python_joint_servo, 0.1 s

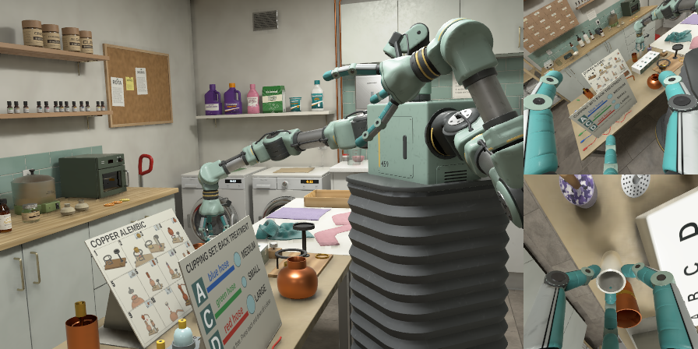R joints 77 64 -106 43 129 -79 -91, 448 -664 100, 0 0 -100, 2 100 0, 35, tips 0 -25 146, 22 13 145, -22 12 146. L joints 53 60 10 121 -95 108 -117, 374 261 570, 40 -82 -40, -86 -48 14, 142, tips 0 82 147, 71 -41 147, -71 -41 147. Torso joints 486. Base. Camera 915 1177 569, -34 -93 -13, -94 35 -4
right.servo_j([1.337, 1.118, -1.851, 0.750, 2.260, -1.372, -1.580])
right.gripper.move(0.035)
right.move_thumb(0.000, -0.025, 0.146)
right.move_index(0.022, 0.013, 0.145)
right.move_middle(-0.022, 0.012, 0.146)
left.servo_j([0.932, 1.050, 0.166, 2.104, -1.657, 1.881, -2.049])
left.gripper.move(0.142)
left.move_thumb(0.000, 0.082, 0.147)
left.move_index(0.071, -0.041, 0.147)
left.move_middle(-0.071, -0.041, 0.147)
torso.move(0.486)
base.move(0.000, 0.000, 0.000)

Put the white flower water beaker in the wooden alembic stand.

right.servo_j([1.513, 1.233, -1.929, 1.010, 2.192, -1.436, -1.399])
right.gripper.move(0.020)
right.move_thumb(0.000, -0.009, 0.139)
right.move_index(0.003, 0.001, 0.136)
right.move_middle(-0.001, 0.001, 0.134)
left.servo_j([0.930, 1.051, 0.168, 2.104, -1.656, 1.881, -2.049])
base.move(0.000, 0.000, 0.001)
